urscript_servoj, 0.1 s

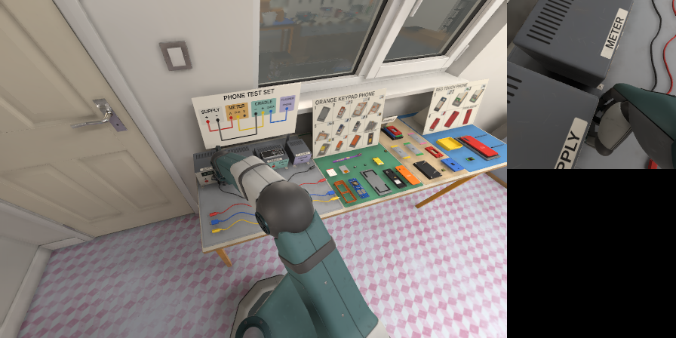R joints -78 51 75 41 126, 181 671 23, -37 62 -69, 56 -45 -70, 2, tips 16 34 105, 19 59 109, 6 45 63. Torso joints 473. Base. Head 46 52. Camera -8 227 696, 43 44 -79, 72 -70 0
servoj([-1.3652, 0.8875, 1.3059, 0.7153, 2.2069])
rq_move(249)
set_thumb([0.016, 0.034, 0.105])
set_index([0.019, 0.059, 0.109])
set_middle([0.006, 0.045, 0.063])
set_torso([0.473])
set_base([0.000, 0.000, 0.0000])
set_head([0.8021, 0.9089])

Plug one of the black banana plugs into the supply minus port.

servoj([-1.3651, 0.8913, 1.2976, 0.7205, 2.2041])
rq_move(225)
set_thumb([0.017, 0.027, 0.107])
set_index([0.018, 0.066, 0.108])
set_middle([0.006, 0.044, 0.067])
set_base([0.000, 0.000, 0.0003])
